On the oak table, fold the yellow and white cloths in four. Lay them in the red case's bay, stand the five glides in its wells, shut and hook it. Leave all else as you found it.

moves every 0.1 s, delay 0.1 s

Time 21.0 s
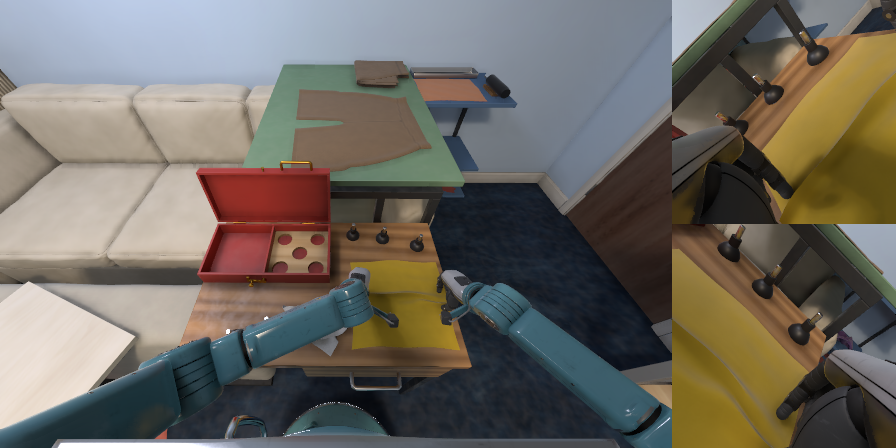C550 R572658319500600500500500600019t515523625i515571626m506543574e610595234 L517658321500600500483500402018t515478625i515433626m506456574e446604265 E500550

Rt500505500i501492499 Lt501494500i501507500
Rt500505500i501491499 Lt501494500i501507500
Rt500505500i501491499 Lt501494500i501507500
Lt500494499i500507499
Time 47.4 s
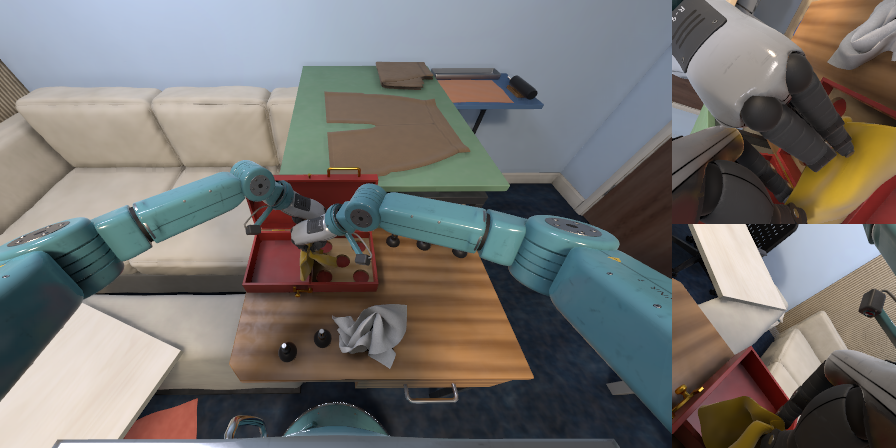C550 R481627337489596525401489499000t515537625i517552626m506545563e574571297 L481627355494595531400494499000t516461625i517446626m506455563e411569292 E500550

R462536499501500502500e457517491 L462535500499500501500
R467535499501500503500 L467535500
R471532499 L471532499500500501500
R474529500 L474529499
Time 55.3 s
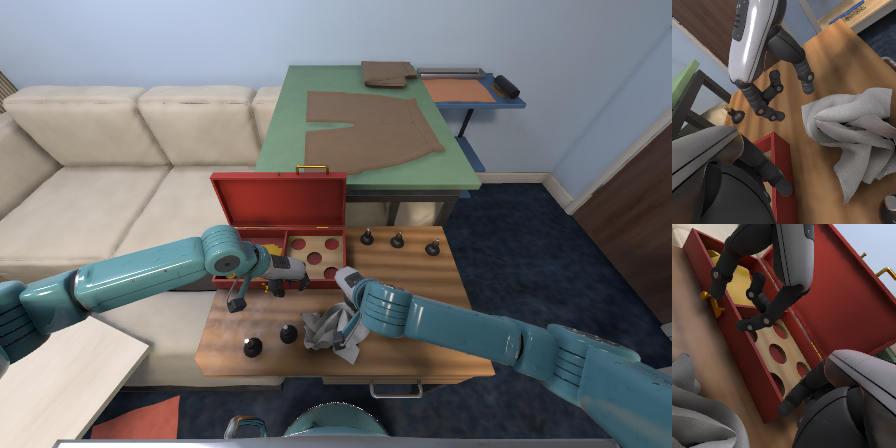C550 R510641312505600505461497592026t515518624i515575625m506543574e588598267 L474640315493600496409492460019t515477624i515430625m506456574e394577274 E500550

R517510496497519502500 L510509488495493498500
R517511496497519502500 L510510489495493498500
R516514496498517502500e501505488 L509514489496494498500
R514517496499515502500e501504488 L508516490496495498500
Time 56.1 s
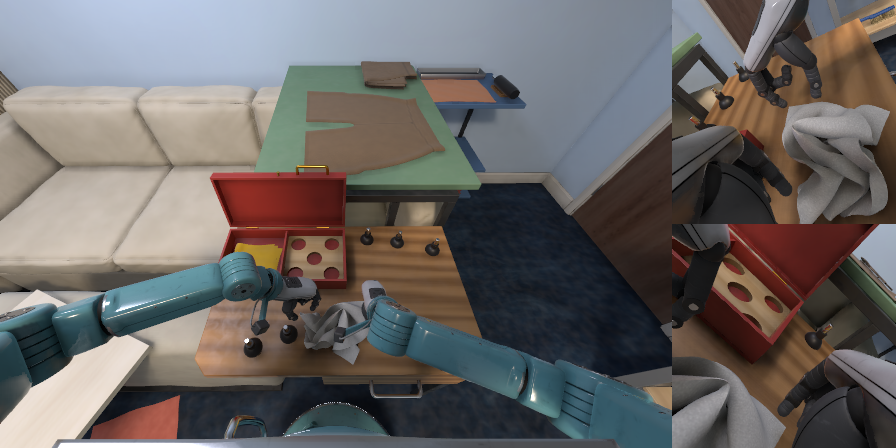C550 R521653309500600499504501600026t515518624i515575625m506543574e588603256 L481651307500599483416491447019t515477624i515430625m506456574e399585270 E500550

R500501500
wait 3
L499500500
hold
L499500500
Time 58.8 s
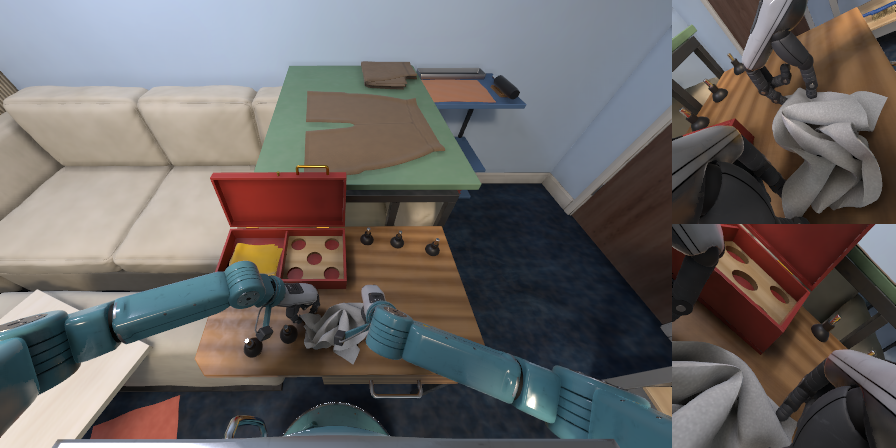C550 R521658309500600499505501600017t514524625i515569625m506543574e588603255 L482657307500599484416491446008t515469624i515437626m506456574e400587269 E500550

Ri500495500 Lt500496500i501505500
Rt500504500 Lt500496500i501505500
Ri500495500 Lt500496500i500505500
Rt500503500i501495500 Lt500496500i500505500
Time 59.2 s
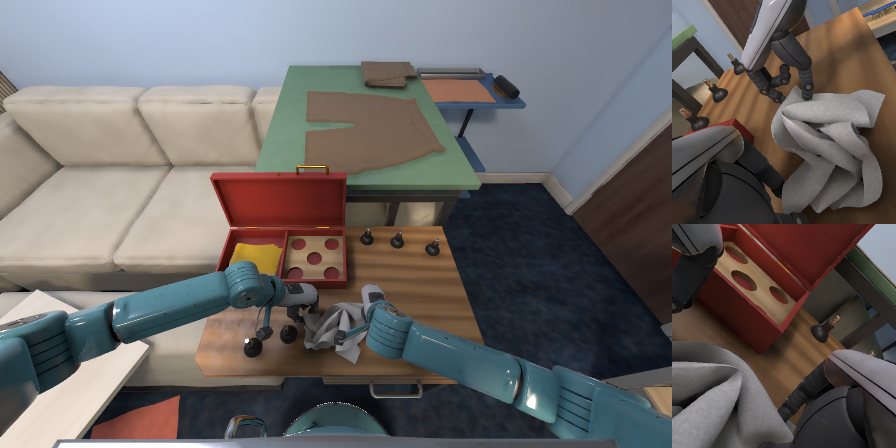C550 R521658309500600499505501600009t515530624i515565625m506543574e588603255 L482657307500599484416491446001t515466624i516443626m506456574e400587269 E500550

Rt500504500i501495500 Lt500496500i501506499
Ri501494500 Lt500496500i501506499
Rt500504500 Lt500496500i501506498
Rt500504500i501494500 Lt500495500
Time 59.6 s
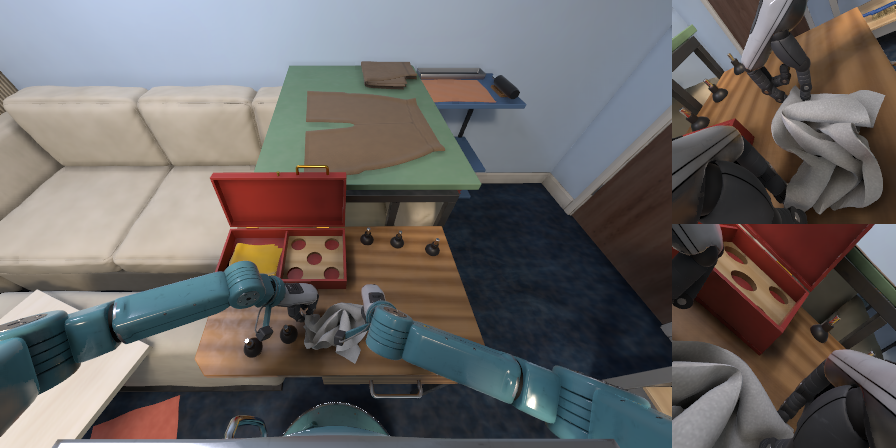C550 R521658309500600500505500600004t515533624i516561626m506543574e588603255 L481657307500599484416491446000t515463625i517447626m506456574e400587269 E500550

Rt500504500i501494500 Lt500496499
Rt500504500i501494500 Lt501488496i502512496m500500498
Rt500504500i501493499 Lt502481493i503518493m500500497
Rt500505500i501492498 Lt502479492i504520492m500500497
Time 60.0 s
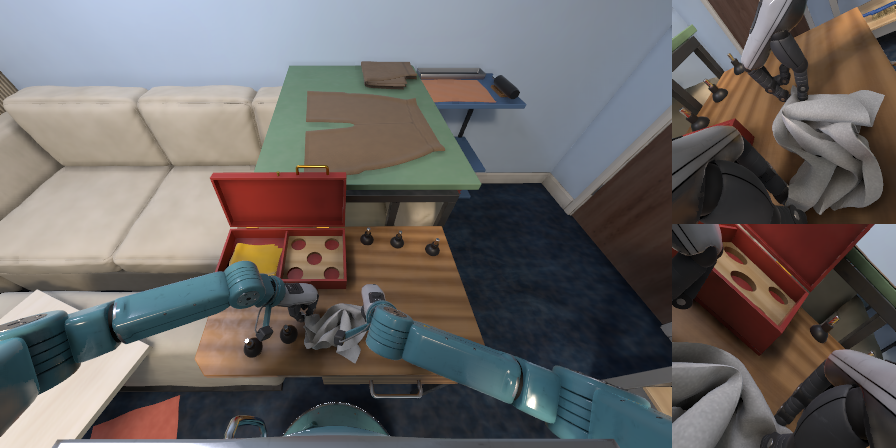C550 R521658309500600500505500600000t515537624i516555626m506543574e588603255 L481657307500599484416491446000t515462625i517448626m506456574e400587269 E500550

Rt500505500 Li503520491m500500497
Rt500502499i500496499 Lt502477491i503520491m500500497
Rt501509497i502489496m500500499 Lm500500497
R501502499t502516494i503482493m500500497 L500499501m500500497
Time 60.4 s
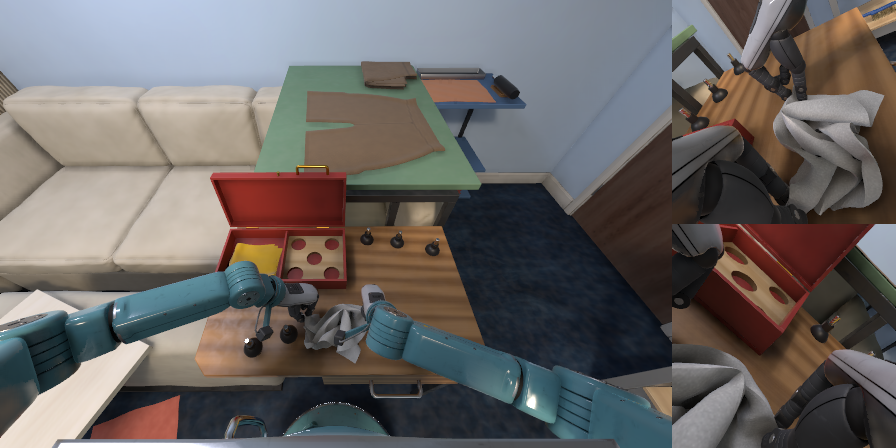C550 R521658309500600499505501600000t515538625i517553626m506543574e588603255 L482657307500599484416491446000t516462625i517450625m506456570e400587269 E500550

R501493502t502520492i504478490 L499491502m500500497
R502481505t502520492m500500497 L499482505m500500497
R504467510m500500497 L499470508m500500497
R507459513m500500497e507490516 L499461512500499500500m500500497e493483512
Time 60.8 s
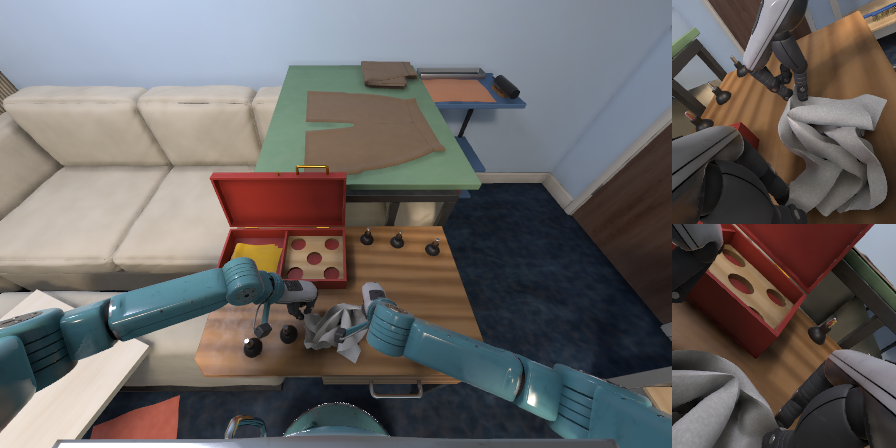C550 R522654310500600499505501600000t515539624i516552626m506543571e588603256 L481653308500599484416492446000t516462625i517450625m506456566e399586270 E500550

R512455515501500500500m500500497e511487518 L503456515501499500500e496482515
R517454516m500500497e514485516 L509456517502498500500m500499498e501485516
R524457517501499500500m500500497e519483513 L516458517503498499500
R528460518m500500497e522481510 L520460518504497499500
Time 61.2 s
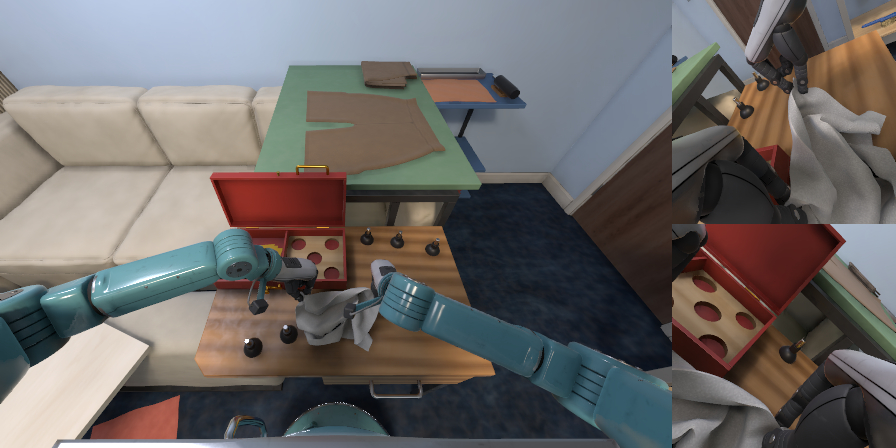C550 R526636316500600500505500600000t515539624i516552626m506543567e593598262 L483636314501599486417493445000t516462625i517450625m506456563e398580275 E500550

R532463518502499499500m500500497e525479508 L524462519504497499500
R533464518502499500500m500501498 L526464520504496499500
R534464518502499500500m500501498 L527465520505496498500
R534464518502499500500 L527464519506496498500
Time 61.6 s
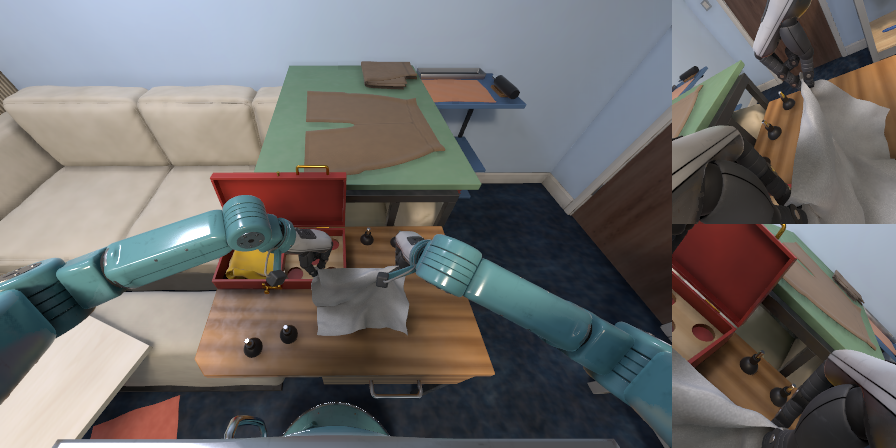C550 R539620323500600503503497600000t515539624i516552626m506544564e603589266 L492620322503600491420497441000t516462625i517450625m506455563e405576283 E500550

R534464518502499500500m500501499 L527464519505496499500
R534465518502499500500 L527465519505496499500
R533466518502499500500 L526466519505496499500
R532467517502499500500 L525467517505496499500
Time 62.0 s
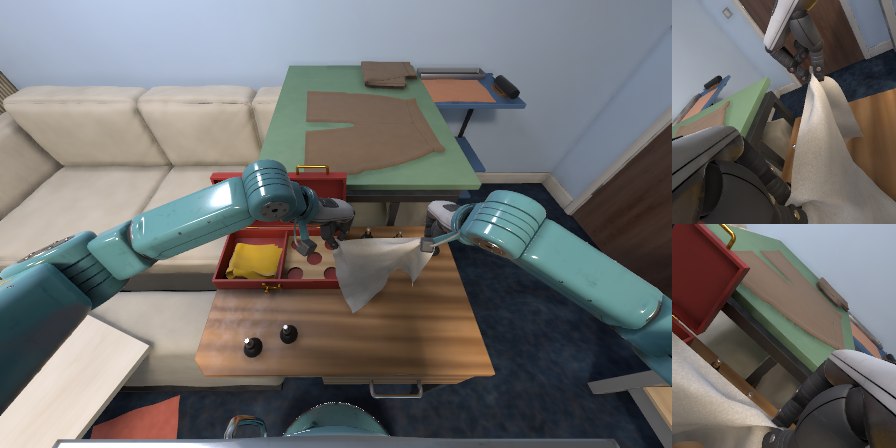C550 R553605331500600506501494600000t515539624i516552626m506545563e613580266 L503605330505600499423503436000t516462625i517450625m506455563e415572292 E500550

R528471515502499500500 L521471515505497499500
R522477512 L517477512504498499500
R513487507 L510487507
L504495503501499500500
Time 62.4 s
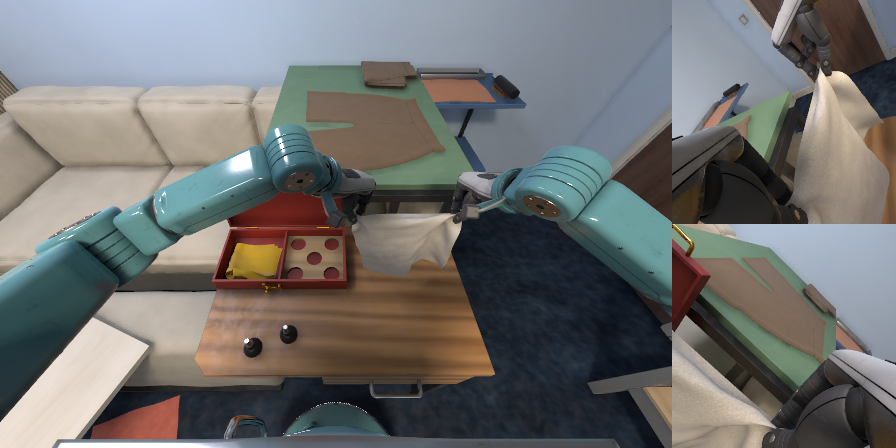C550 R565593337500600508500492600000t515539624i516552626m506545562e619572265 L512593337506600505426508433000t516463625i517450625m506455563e424567297 E500550

R500500500501500499500
hold
R500500500500500500500
R500500500
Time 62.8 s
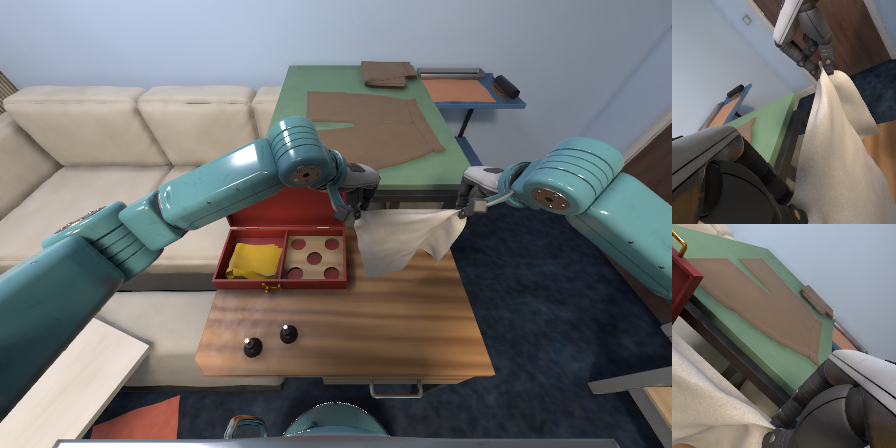C550 R566592338500600509500491600000t515539624i516552626m506545562e619571265 L514592338506600506427509433000t516463625i517450625m506455563e426566298 E500550

hold
hold
hold
hold
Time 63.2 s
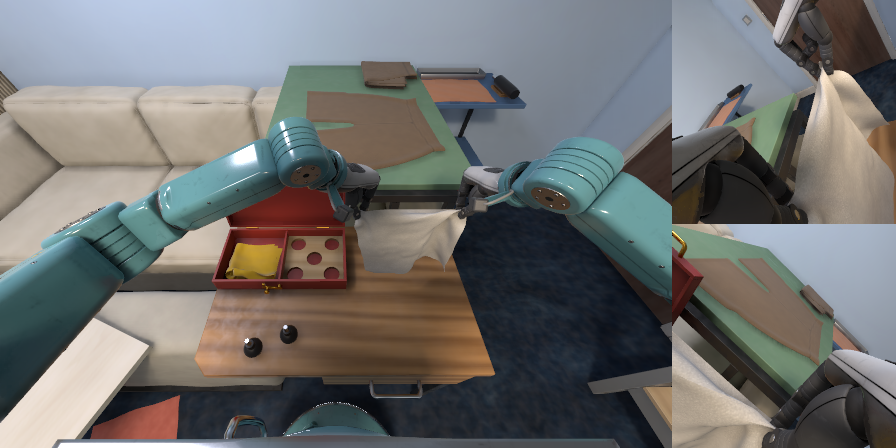C550 R566592338500600508500492600000t515539624i516552626m506545562e619571265 L514592338506600506427509433000t516463625i517450625m506455563e426567298 E500550

hold
hold
hold
hold
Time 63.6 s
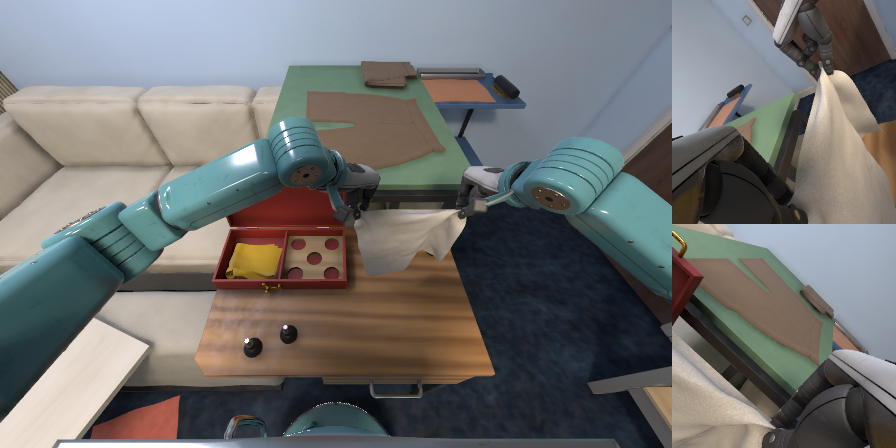C550 R566592338500600508500492600000t515539624i516552626m506545562e619571265 L513592338506600506427509433000t516463625i517450625m506455563e426567298 E500550

hold
hold
hold
hold
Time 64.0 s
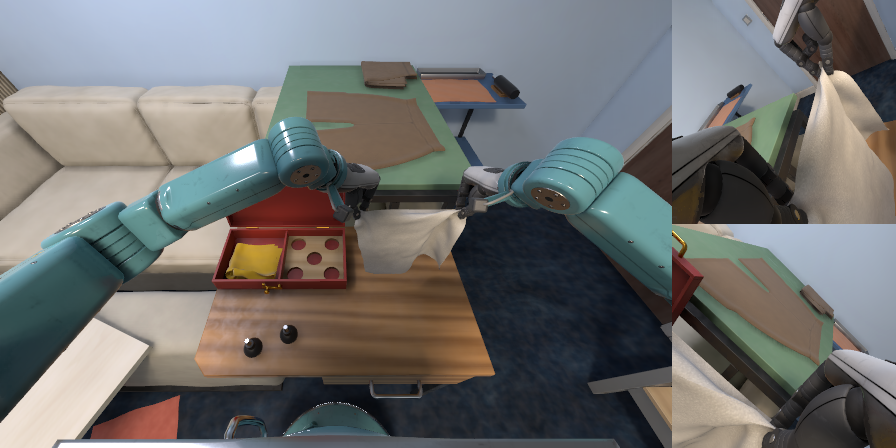C550 R566592338500600508500492600000t515539624i516552626m506545562e619571265 L513592338506600506427509433000t516463625i517450625m506455563e426567298 E500550

hold
hold
hold
hold
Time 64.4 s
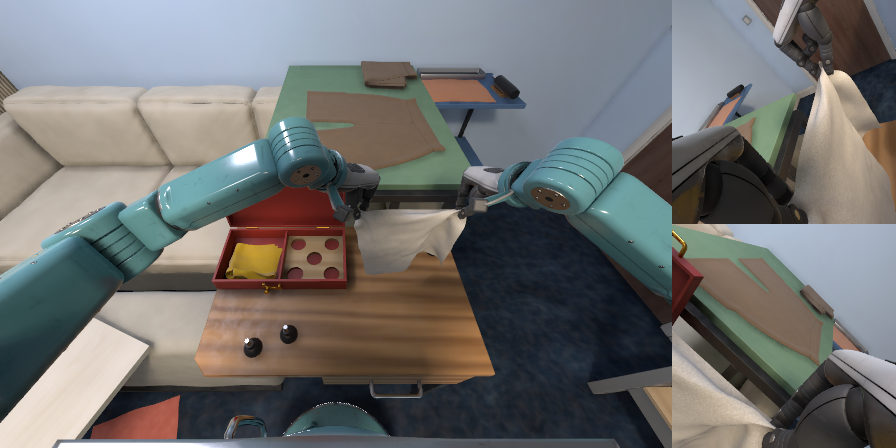C550 R566592338500600508500492600000t515539624i516552626m506545562e619571265 L513592338506600506427509433000t516463625i517450625m506455563e426567298 E500550

hold
hold
hold
hold
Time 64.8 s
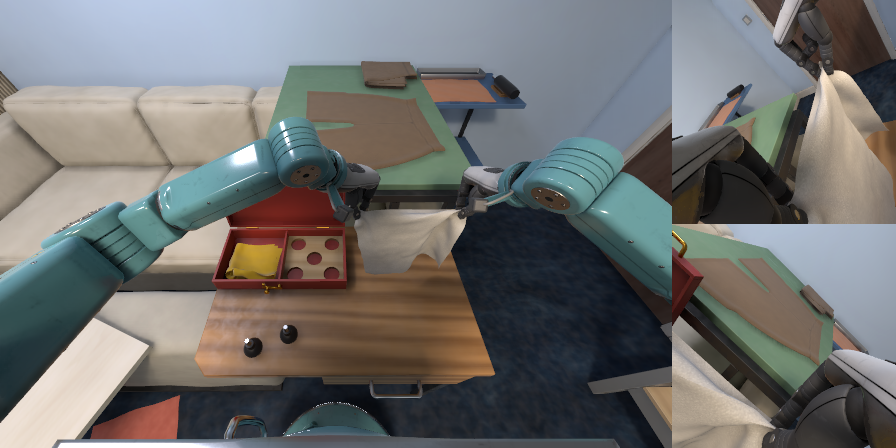C550 R566592338500600508500492600000t515539624i516552626m506545562e619571265 L513592338506600506427509433000t516463625i517450625m506455563e426567298 E500550

hold
hold
hold
hold
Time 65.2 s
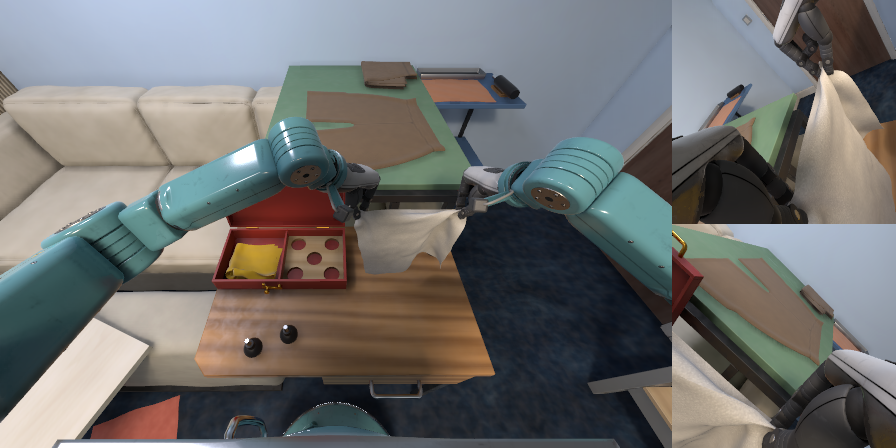C550 R566592338500600508500492600000t515539624i516552626m506545562e619571265 L513592338506600506427509433000t516463625i517450625m506455563e426567298 E500550

hold
R507507510 L506502510
R514515519 L513506519
R516527518 L516517518
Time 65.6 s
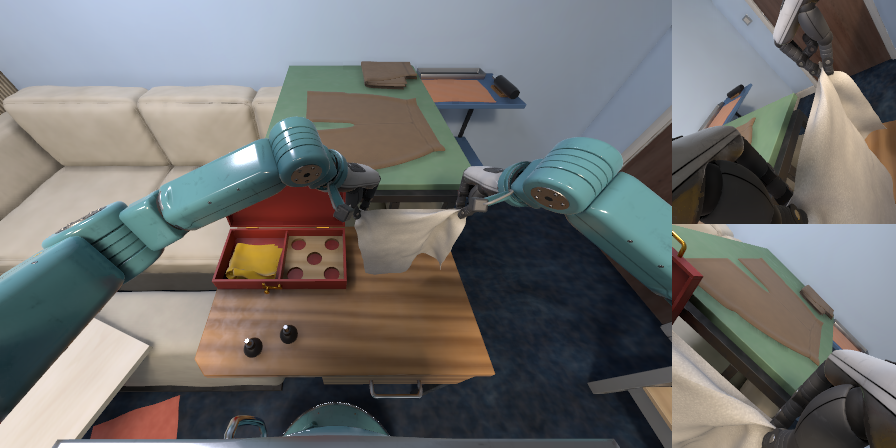C550 R567593339500600509500491600000t515539624i516552626m506545562e619571265 L514592339506600506427509433000t516463625i517450625m506455563e427566298 E500550

R514535511e504505489 L513528510500501499500
R508541496 L507536496
R503540484 L502539484e496520489
R500534470 L500535471e491520487
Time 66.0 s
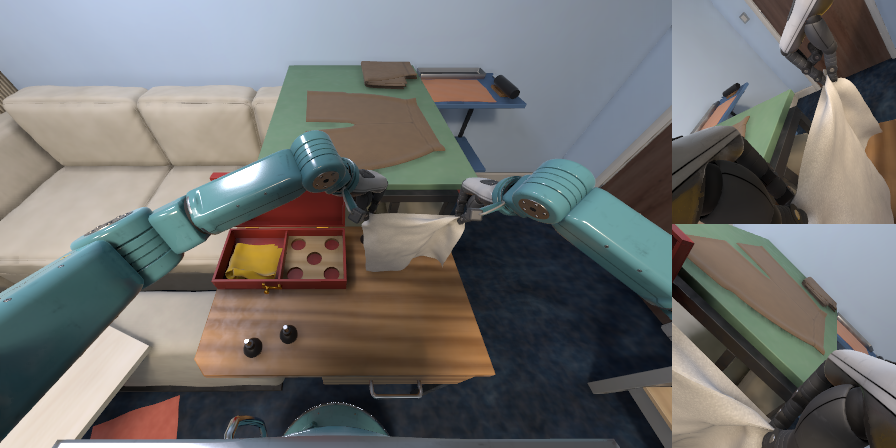C550 R572608342500600508500492600000t515539624i516552626m506545563e621574258 L520604342507600506426509433000t516462625i517450625m506455563e431572296 E500550

R501527463 L500528462500500500500
R501526461 L500527459
R500527464 L500529462
R500529467 L500532465
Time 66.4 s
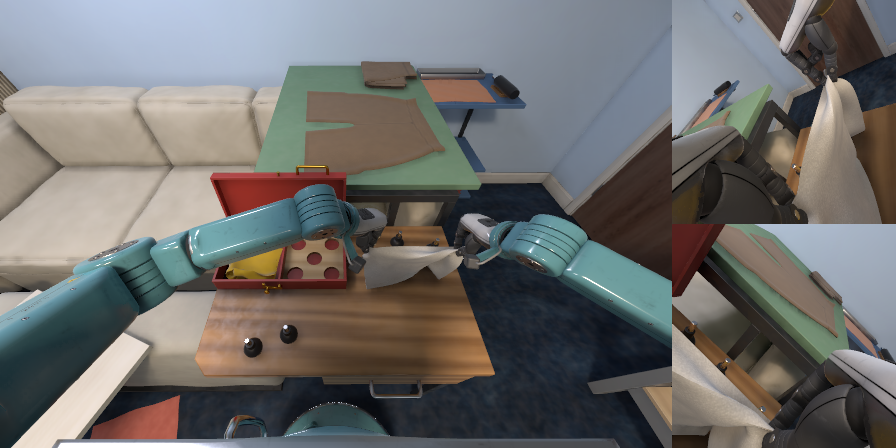C550 R572619330500600509500491600000t515539624i517552626m506545562e625574249 L520616329507600506426509433000t516463625i517450625m506455563e428579292 E500550

R500531469 L500534466
R500532470 L500535466
R500531470 L500534466
R501530469498499500500 L500533465499500501500e499518481
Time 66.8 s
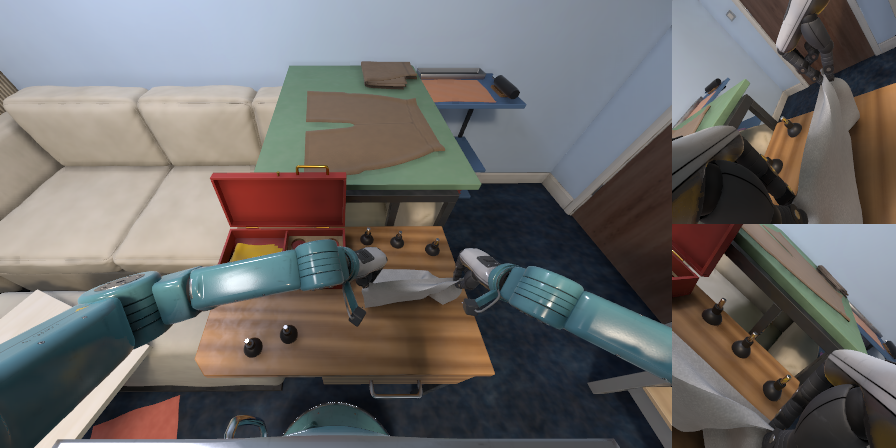C550 R572633315500600509500491600000t515539624i517552626m506545563e627574238 L520631313507600506426509433000t516463625i517450625m506455563e426591281 E500550

R501529468497499500500 L500532465498500502500
R501528467497500500500 L501531464498500502500
R500527467496500500500 L501530463497500503500
R500526469496500500500 L501527465497500503500
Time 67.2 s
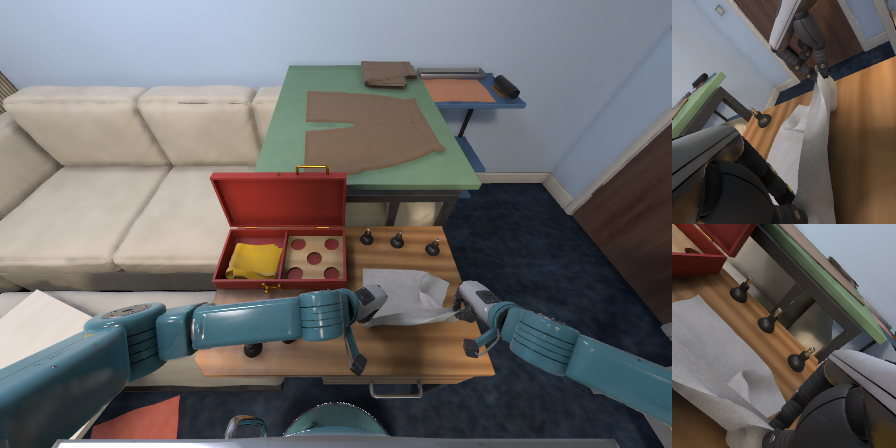C550 R572644303500600506499494600000t515539624i517552626m506545563e627574232 L520643300505600504426506433000t516463625i517450625m506455563e426596274 E500550

R500524471497500500500 L500525469498500503500
R500519476497500500500e499501492 L500521475498500502500
R500513483e500500496 L500516481
R501507492 L500508490
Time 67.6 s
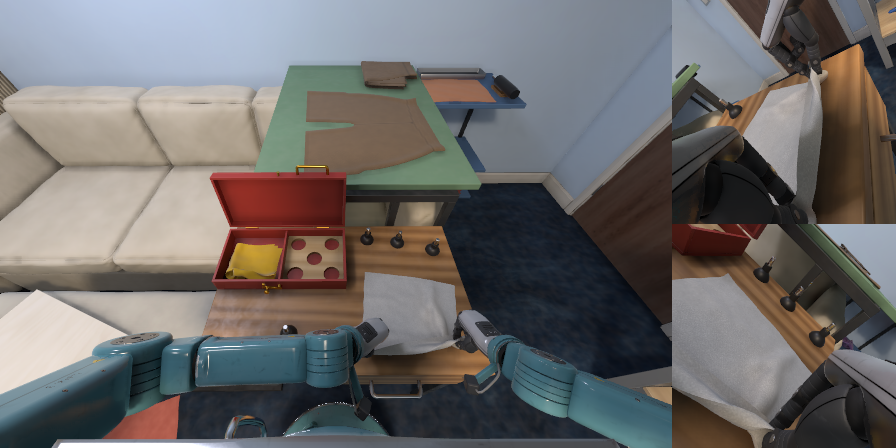C550 R572653291499600501499499600000t515539624i517552626m506545562e627574227 L520653287501600500426501433000t516463625i517450625m506455563e428602267 E500550

hold
L500500500
R500500500
hold
R499500496
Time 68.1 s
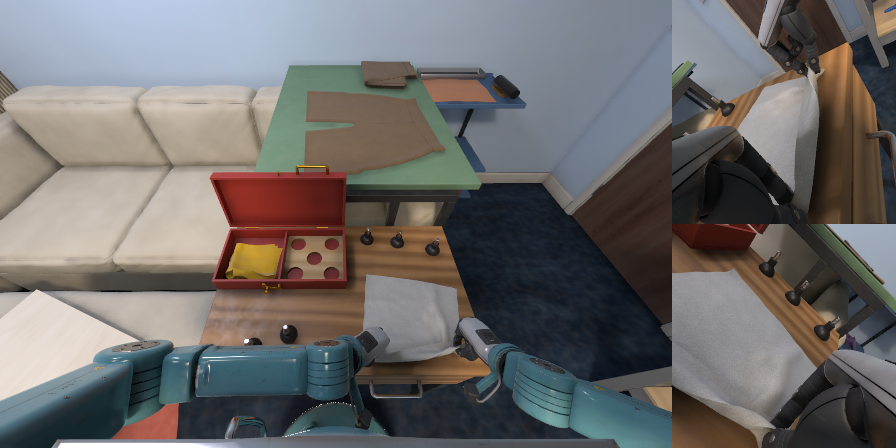C550 R573655288500600500499500600000t515539624i517552626m506545562e627574226 L520655284501600500426500433000t516463625i517450625m506455563e428603265 E500550

R499501489
R499501484499501499500
R499501484
R499501488
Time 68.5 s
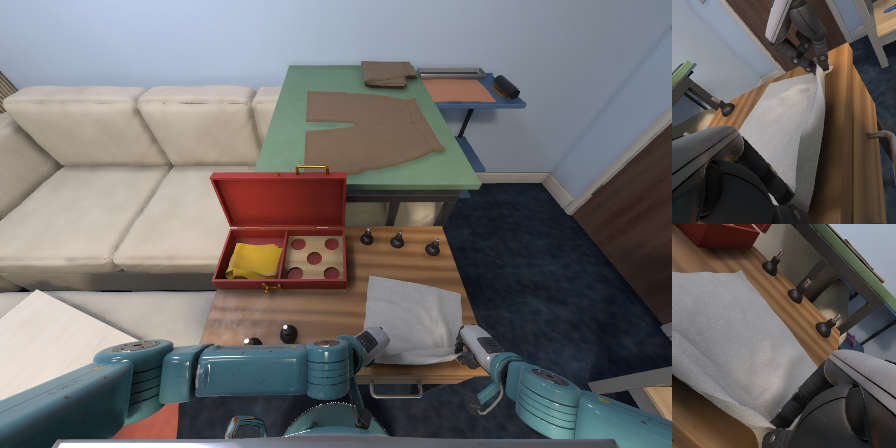C550 R572655284500600499500501600000t515539624i517552626m506545563e627574224 L520655284501600500426500433000t516463625i517450625m506455563e428603265 E500550

R499501494
hold
R500500500
hold
Rt502519493i504479491 Li503520491
Rt501510496i502489496m500499503 Lt500488495i501509496m500501503
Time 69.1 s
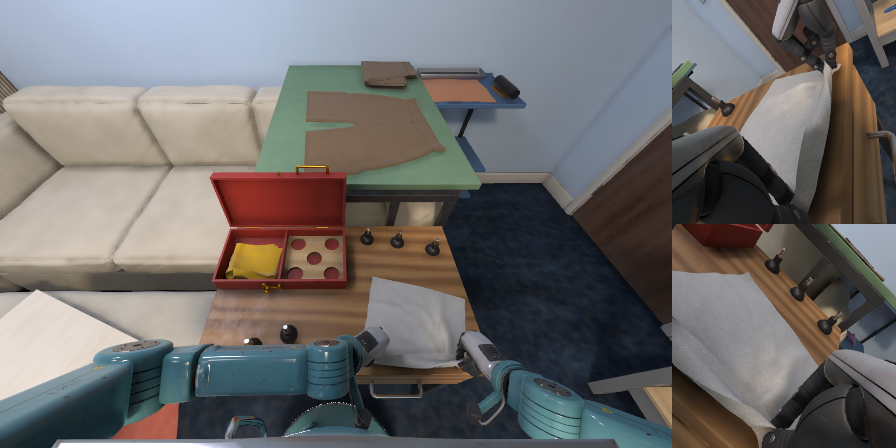C550 R572656281501600499500501600000t515539624i516552626m506545563e627573223 L520655284501600500426500433000t516463625i517450625m506455563e428603265 E500550

Rt501493500i500508500m500498507 Lt500508499i499487501m500502507
Rt500482500i498521500m500499507 Lt499522499i498473500m500501507
Rt500480500i498524499m500500506 Lt500525500i499471500m500501508
Ri499518499m500500505 Lt500519500i499479499m500500503
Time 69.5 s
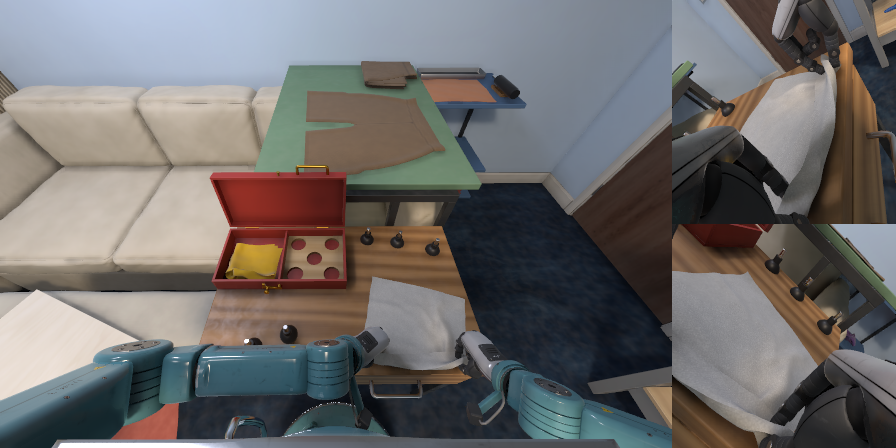C550 R572656281501600499500501600008t515530624i516563626m506543569e627573223 L520655284501600500426500433013t515473624i516434626m506456569e428603265 E500550

Rt500493500i500507500m500499504 Lt500508500i500492500m500500504
Ri500501500m500500503 Lt500502500i500499500
hold
hold
R500500499
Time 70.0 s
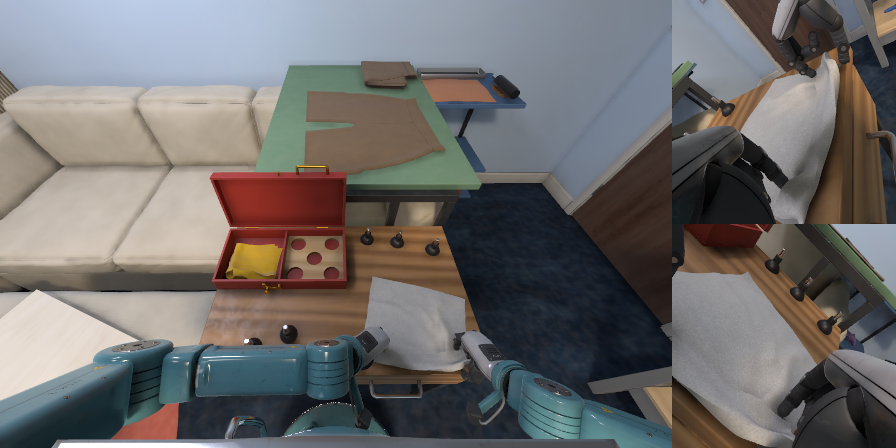C550 R572656282501600499500501600025t515519624i515575625m506543574e627573223 L520655284501600500426500433033t515486624i515421626m506457574e428603265 E500550

R499500495500502500500
R498500489501504500500
R497501486501506500500 L500499500
R497501485500507500500
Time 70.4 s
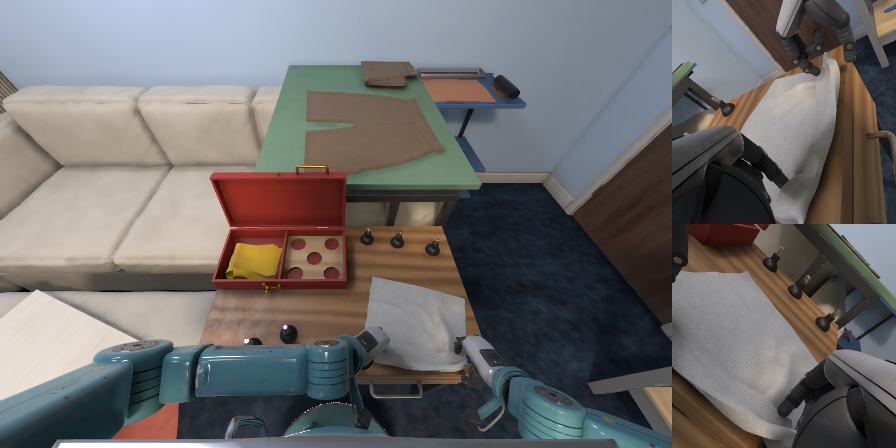C550 R571656279500600500504500600025t515519624i515575625m506543574e627574221 L520655284501600500426500433033t515486624i515421626m506457574e428603265 E500550

R497501485500507501500 L500499500
R497499487500506501500 L500498501
R499489494500505500500 L500491507500499501500e502495508
R502480504500504499500 L501484514500496501500e504494511
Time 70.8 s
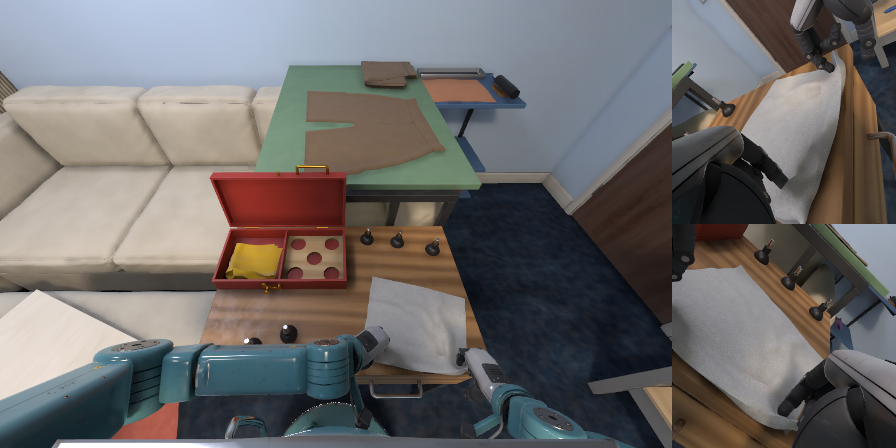C550 R570655273499600500513500599025t515519624i515575625m506543574e626575217 L520654284501600500426500433033t515486624i515421626m506457574e428603265 E500550

R505480513500504500500 L503484520500491500500
R506486519500504500500 L505488522500486500500
R507492521500504500500 L506492522500483500500
R507496521500504500500 L506495521500483500500
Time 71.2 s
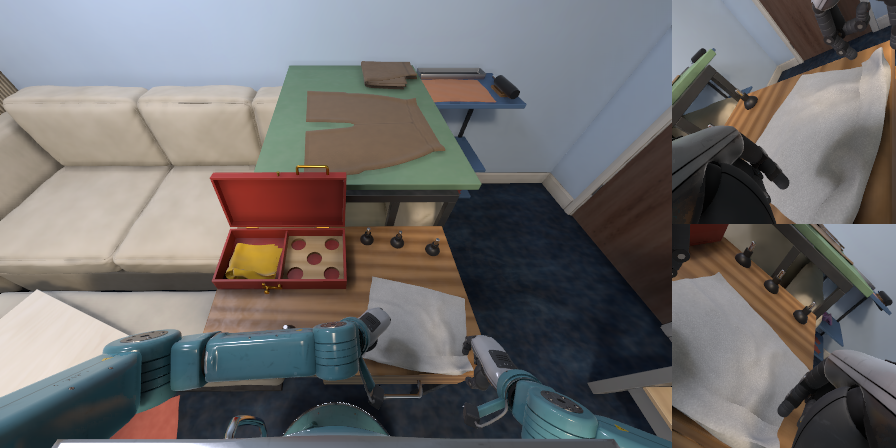C550 R572648279500600500519500598025t515519624i515575625m506543574e627573219 L521649293500600500437500422033t515486624i515421626m506457574e431602268 E500550

R507499521499503500500 L506497521501483500500
R507500521499503500500 L506499520501483500500
R506504519 L506504518500484500500
R505509515500502500500 L505509515500487500500
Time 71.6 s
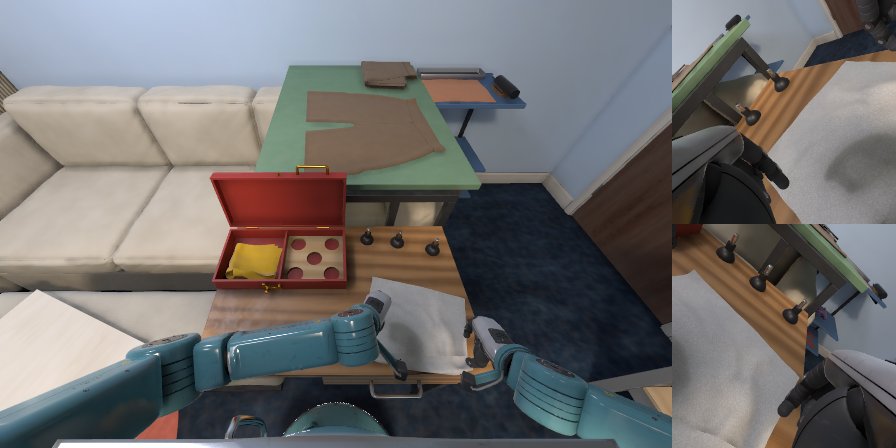C550 R575648287500600499523501597025t515519624i515575625m506543574e627575223 L524648301500600500458500409033t515486624i515421626m506457574e439603267 E500550

R503514510e495509504 L503515510501491501500e512500499
R502516505e495508502 L501518505
R500512502e496506500 L500513502
Re499502499 L500505499500500499500
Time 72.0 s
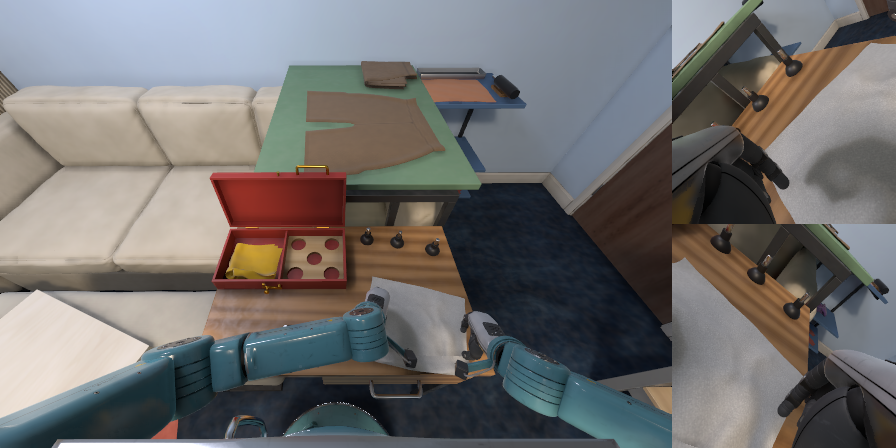C550 R576654291500600499525501597025t515519624i515575625m506543574e624578225 L525654305499600500468500405033t515486624i515421626m506457574e445603266 E500550

R500500500
hold
hold
R501505502500501500500t500502500 L500505501
R502511505t501507499i501495499m500500499 L500510501
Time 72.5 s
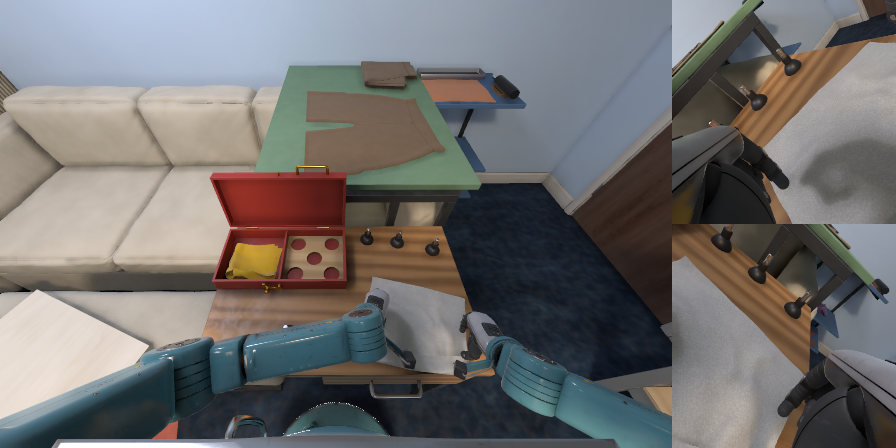C550 R576654291500600499525501597025t515519624i515575625m506543574e624579225 L525654305500600500468500405033t515486624i515421626m506457574e444604266 E500550

R501512504t500503500i500499500m499500500 L500511500
R500509501t500505499i500496500 L500509500
R500505500t501510498i501491499m500500498
Rt500501500i500500501m500500501 Lt500499500
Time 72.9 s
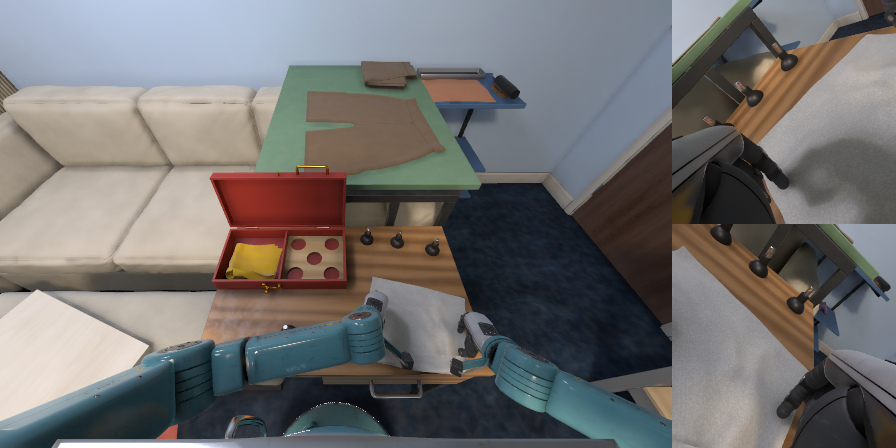C550 R577658293500600499526501597020t515523624i515572625m506543574e622582225 L525658305500600500468500405033t515487624i515421625m506457574e445604265 E500550

Rt501506499i501494499m500500499
Rt501509498i501491498m500500497 Lt501499500
Rt500506499i500494499
Rt500502500i500498500 Lt501498500
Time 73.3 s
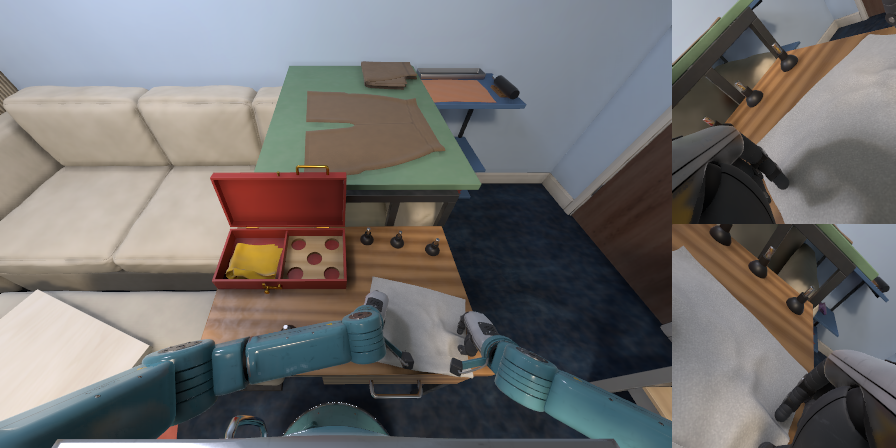C550 R577658293500600500526500597010t516530623i516566624m506543572e622582225 L525658305500600500468500405033t514487624i515421625m506457574e445604265 E500550

Rt499498501i499502501m500500497
Ri499501501 Lt501497500i500502500
Rt500504499i500495499 Lt501495500i500505500
Rt501511497i502489497m500501498
